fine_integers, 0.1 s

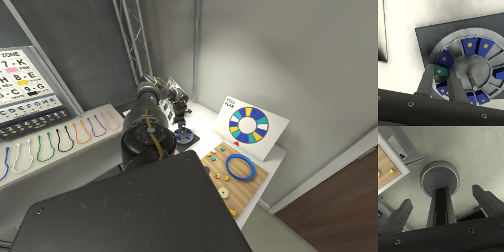R 304 -88 332, 0 0 -100, 0 -100 0, 110. L 302 765 68, 0 8 -100, -3 -100 -8, 24. Base. Head 67 41. Camera 83 79 720, 29 69 -66, 92 -39 0
30369,-8754,33207,31415,-22,8,11000,30151,76490,6823,-30616,516,-51,2414,0,0,0,11698,7181

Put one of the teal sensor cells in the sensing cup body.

30395,-8821,33191,31419,-16,9,11000,30261,76574,6530,-31399,537,20,1714,4,0,-5,11705,7178
